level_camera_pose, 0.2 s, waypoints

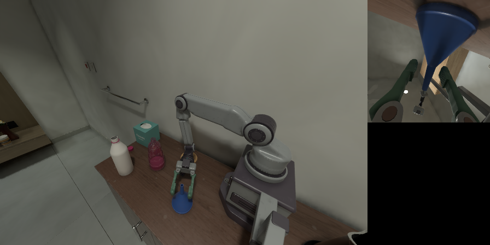R -9 481 264, -19 17 -97, 98 2 -19, 50. Camera 569, 0 52 85, 100 0 0
R498620316481517403598502481050

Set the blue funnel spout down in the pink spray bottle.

R498620316481518403598501481000
